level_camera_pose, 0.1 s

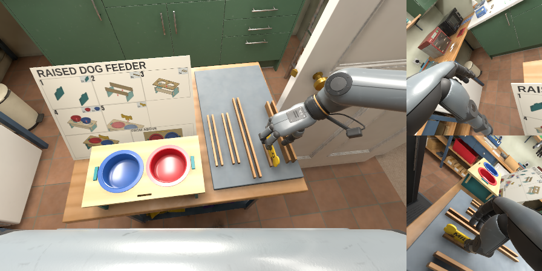R 218 522 277, 0 100 -1, -99 0 -13, 32, tips 17 22 123, 26 71 125, 6 71 124, -13 40 66. L -501 294 350, 0 100 0, 70 0 -71, 96, tips 17 13 122, 29 -106 123, 6 -107 125, -18 -107 121. Base. Head 0 60. Camera 627, 0 86 50, 100 0 0
R555630319500600499401500487032t500500500i500500500m500500500r500500500 L375573338500600500570500429096t500500500i500500500m500500500r500500500 B500500500 E500500

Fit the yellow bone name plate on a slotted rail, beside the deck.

R555630319500600499401500487031i500498500m500499500
